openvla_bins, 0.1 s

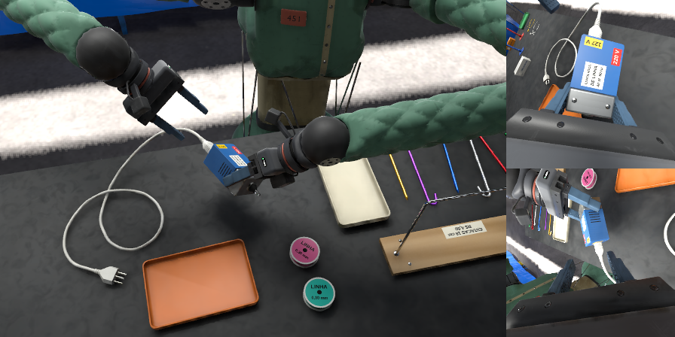R -126 -94 913, 62 49 61, -68 73 11, 59. L -24 23 941, -74 34 58, 61 -4 79, 65. Camera 883, -1 -57 -82

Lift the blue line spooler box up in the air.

128 128 128 128 128 128 138 128 126 124 119 119 134 127
